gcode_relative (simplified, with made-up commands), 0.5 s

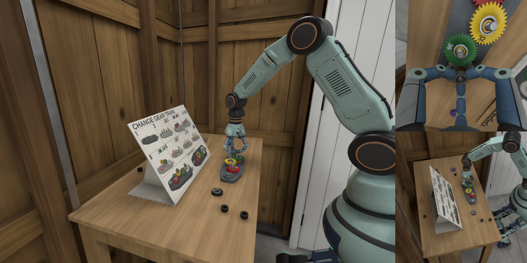R 392 -218 44, 0 0 -100, 99 -12 0, 20, tips 0 -18 131, 15 8 132, -15 8 132. Base. Camera 274 620 404, 33 -90 -29, -94 -34 -2

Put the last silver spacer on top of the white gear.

G91 G1 X0.0 Y0.1 Z-12.5 A0.0 B0.0 C0.0 S4.4
